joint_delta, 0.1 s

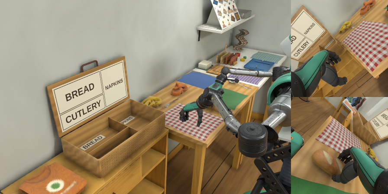R joints 49 43 -48 82 89 -69 -61, 519 -176 834, 2 1 -100, 16 99 1, 52, tips 15 9 124, 21 76 125, 4 76 125, -12 74 121, -28 74 110. L joints 33 79 -33 130 56 -63 41, 445 260 953, 0 0 -100, -99 17 0, 59, tips 15 -10 124, 21 -84 126, 4 -84 125, -12 -85 122, -27 -87 109. Torso joints 272. Base. Camera -87 1342 1712, 54 -70 -46, -80 -61 0

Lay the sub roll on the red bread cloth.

R500509506524493508546484t500510500i500494499m500497500r500498500l500500500 L499501500501500501501501t500500500i500499500m500500500r500500500l500500500 B500500500
